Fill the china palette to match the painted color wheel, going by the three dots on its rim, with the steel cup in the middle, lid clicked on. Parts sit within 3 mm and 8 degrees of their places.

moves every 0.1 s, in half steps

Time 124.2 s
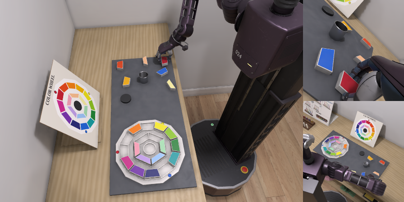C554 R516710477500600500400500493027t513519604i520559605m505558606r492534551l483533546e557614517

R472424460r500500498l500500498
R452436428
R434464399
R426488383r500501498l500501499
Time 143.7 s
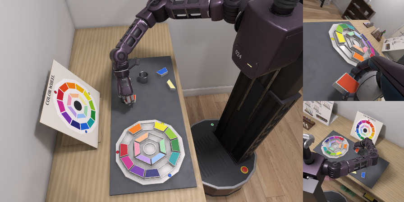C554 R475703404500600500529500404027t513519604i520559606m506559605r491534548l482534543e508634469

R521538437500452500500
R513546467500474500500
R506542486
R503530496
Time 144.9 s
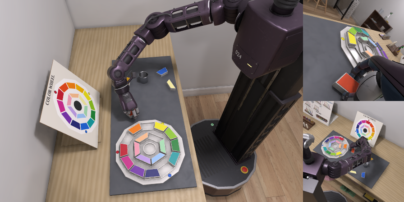C554 R477714395500600500550500413028t513519604i520559606m506559605r491535548l482534543e507642455

Rt500498500i500502500m500502500r500499500
R502496499t500496500i500505500m500504500r500499500
R502474499t500492500i500510500m500509500r500500502l500500501e495480509
R502452499500504500500i500508500m500507500r500500503e493466521
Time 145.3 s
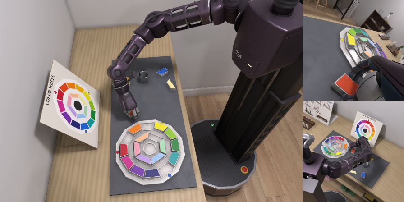C554 R477711396500600500549500413040t513513605i520566606m506565605r492534548l482534544e506641456

R502448499500520500500t500496500r500501504l500499504
R504460498500542500500i500501500r500500505l500499503
R502476499500566500500r500499503
R503490501500582500500r500499503l501499503
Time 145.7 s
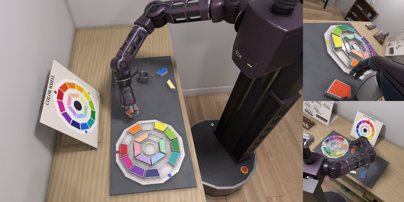C554 R477705396500600500520501402045t513511605i520568606m506568605r492533553l482533547e506635464

R503498501500578500500r500500502e502460537
R504498498498566501500
R503498496500558500500l500500501
R504498498499554498500l500500501e497474504
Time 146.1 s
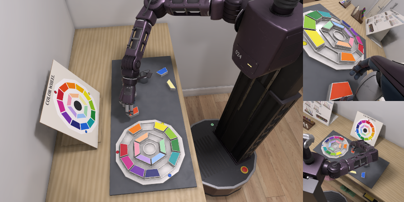C554 R477705396499600501480500402045t513511605i520568606m506568605r492534555l482533549e506626469

R505498497499554498500
R504500500500558500500
R502500499500564500500
R499498498501576502500
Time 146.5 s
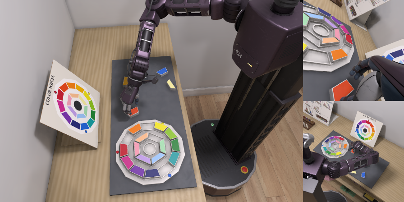C554 R478705396501600500441501419045t513511605i520568606m506568605r492534555l482533550e508629472

R499498498499588503500
R499498498499594503500e504546480
R499498498499594503500
R501498497501594502500
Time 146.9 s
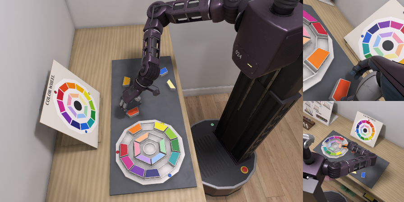C554 R477704396500600499405500468045t513511605i520568606m506568605r492534555l482533550e509638469

R503500496502592499500e485516436
R505502496502586499500e466464416
R503500496502580499500e454412396
R500498500503582501500e459390378
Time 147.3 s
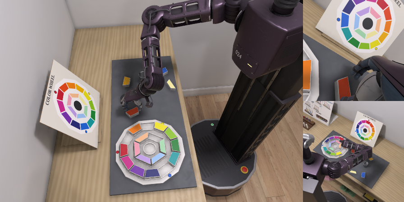C554 R478705395501600499403501523045t513511605i520568606m506568605r492534555l482533550e504634454

R497496504504588500500e476400376
R498494505504594500500e493426379
R499496503504596500500e505454395
R501508502503580501500e510482411
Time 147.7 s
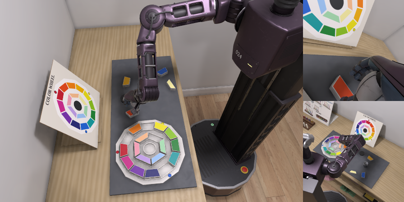C554 R477705396500600500433500574045t513511605i520568606m506568605r492534555l482533550e501620432

R502526499502560499500e514500431
R502524499502534499500e510508457
R502512499500516500500e505508478
hold
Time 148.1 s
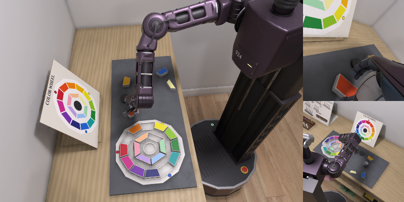C554 R477709396500600500451500587045t513511605i520568606m506568605r492534555l482533550e503620423

R502498499500500500500
hold
hold
R504492498t500499500
R502484499
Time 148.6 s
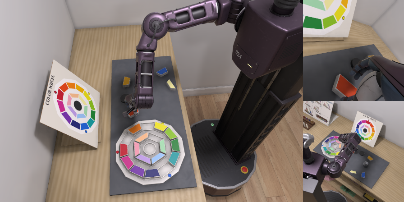C554 R477709395500600500450500587045t513511605i520568606m506568605r492534555l482533550e503620423

R503476501
R504476503500498500500e498474501
R503492501
R501508502
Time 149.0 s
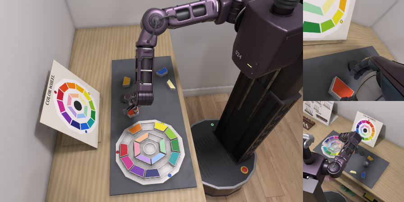C554 R477705396500600500450500586046t513510605i520568606m506568605r492534555l482533550e503616423

R502514499
hold
hold
hold
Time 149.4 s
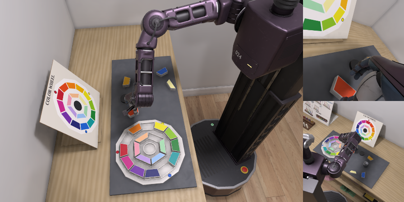C554 R477707396500600500450500586046t513510605i520568606m506568605r492534555l482533550e503618423

R504522500
R504544500500502500500
R504540500
R504518498
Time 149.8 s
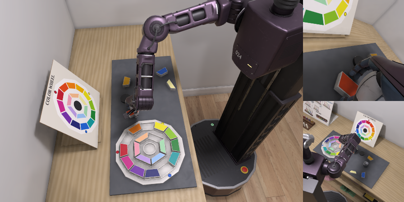C554 R477713396501600500450500587046t513510605i520568606m506568605r492534555l482533550e504623422

hold
hold
hold
Rt500512500i500488500m500488500
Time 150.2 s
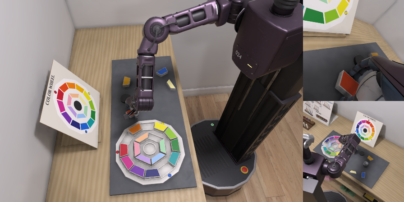C554 R477714396500600500450500587045t513510605i520568606m506568605r492534555l482533550e504623421

R502498499
Rt500512500i500488500m500489500
Rt500501500m499500500
Rt500505499i499496499m499498499
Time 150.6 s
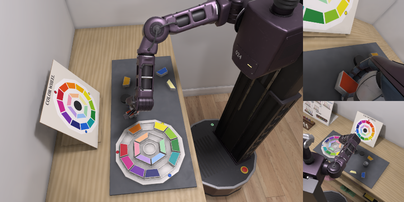C554 R477713396500600500450500587029t513517605i521558606m505559606r492534555l482533550e504623421

Rt501511497i499495498m499496498r500500498l500500498
Rt501515496i499494498m500494498
Ri499493498r500500497l501500498
Rt501514497i499491498m500492498l501501498
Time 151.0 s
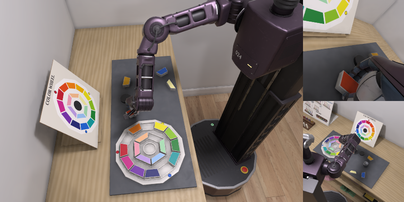C554 R477714396500600500450500587027t513519604i520558606m505559605r492534553l482533548e504623421

R502496499r500500498
R502480499r500500498l500500498
R502454499
R502442486501492502500m500493498r500500498l500500498e496456497
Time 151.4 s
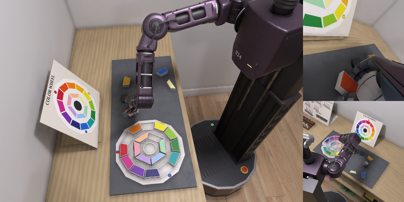C554 R477710396500600500450500587027t513518605i521557606m505558605r492534551l482533546e503620422

R499450461501480502500e504460480
R493468430500464500500r500500498l500501498
R486484402500452500500
R486494387500444500500
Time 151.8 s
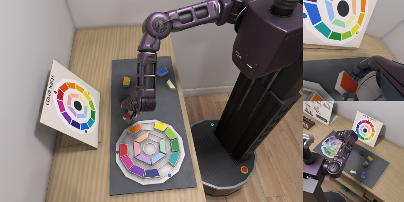C554 R475703382500600500430500572027t513518605i521557606m506558605r492534549l482534544e505616417

R487500382500440500500r500501499l500501499
R488506397498446501500e521532456
R492518419498458501500e518544469
R494522452499474503500e514540482
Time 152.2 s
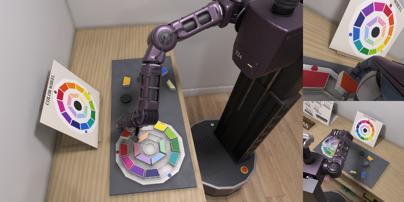C554 R473705364500600500411500546027t513518605i521557606m506558605r492534548l482535543e509622407

R498516477r499501499
R501504493498496501500
hold
hold
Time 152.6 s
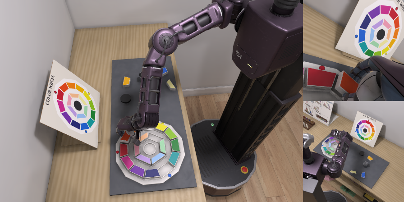C554 R473706362500600500410500543027t513518605i521557606m506558605r491535547l482535543e510624406

R502500499
hold
R502502499
R500506500
R498510501500502500500
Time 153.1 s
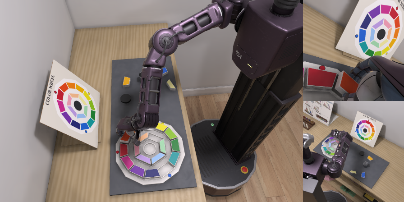C554 R472707362500600500410500543027t513518605i521557606m506558605r491535547l482535543e510625406

R500512500
R503512501
R503512501
R503510501
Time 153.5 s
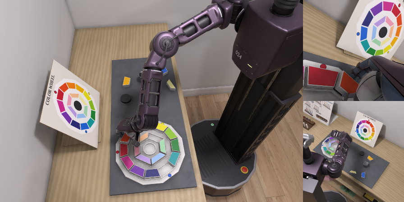C554 R472709362500600500410500544027t513518605i521557606m506558605r491535547l482535543e511627406

R502510499e503518501
R502512499e503520501
R503510501e502516504
R502506499
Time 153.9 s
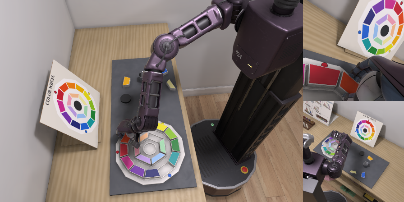C554 R472711362500600500410500544027t512518605i521557606m505558605r491535547l482535543e512630406

R502498499
hold
hold
Rt502515496r500501500
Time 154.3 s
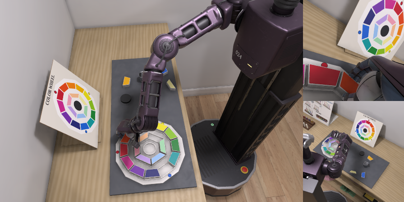C554 R472711362500600500410500544027t512518605i521557606m505558605r491535547l482535543e511630406

hold
hold
R504500498t501509499i499495499m500496499
R504502498t500502500i500499500m500499500
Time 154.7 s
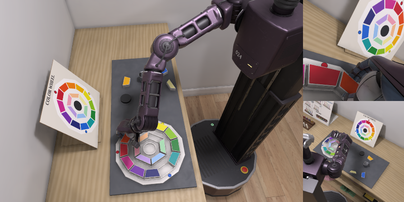C554 R472711362500600500410500544027t513518604i521557606m505558605r491536547l482535543e511630406

Rt500498500i500502500m500502500r500499500
R504498498t500497500i500504500m500504500
R502486499t500493500i500510500m500509500r500499501l500500501
R502464499t500492500i500510500m500511500r500499504l501498502
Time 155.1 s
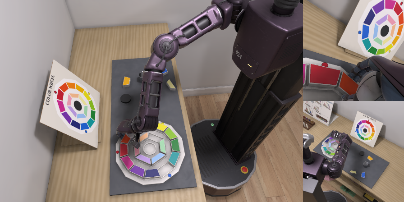C554 R472711362500600500410500544035t512514605i521562606m506562605r491535548l482535543e511630406

R503426501t500496500i500507500m500507500r500499503l500498504e482440513
R503400501r500499506l500499503
R501420502t500501500i499500500l500500502
Rm500499500l500500501
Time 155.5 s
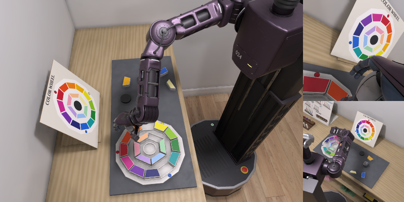C554 R472696362500600499410500543046t512510605i520568606m506569605r492534553l482533547e508618410

Rr500500502l501500501
Rl500500501
R504498498l500500501
Rl500500501
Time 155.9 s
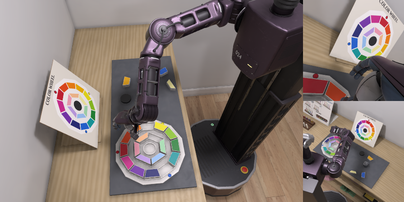C554 R472695362500600500410500544045t512510605i520568606m505568605r492534555l482533548e508618410

Rl501500501
Rl501500501
Rl500500501 B500501499
Rl500500501 B501508491
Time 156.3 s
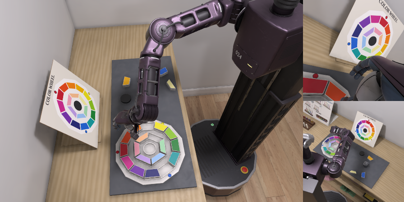C554 R472695362500600500410500544045t512510605i520568606m505568605r492534555l482533549e508618410

Rl500500501 B504520475
B508535457
B510546444
B512553436
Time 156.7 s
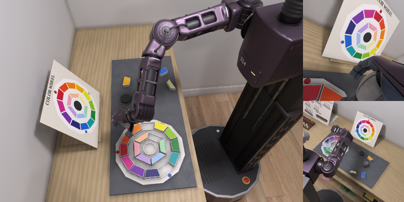C554 R470695365500600500417500555045t512510605i520568606m505568605r492534555l482533550e511618407

B513555433
B512553435
B510545444
B508535457
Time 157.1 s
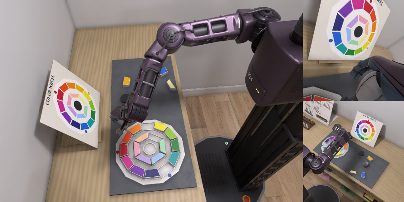C554 R467695369500600500428500569045t512510605i520568606m505568605r492534555l482533550e515618404

B505521475
hold
hold
hold
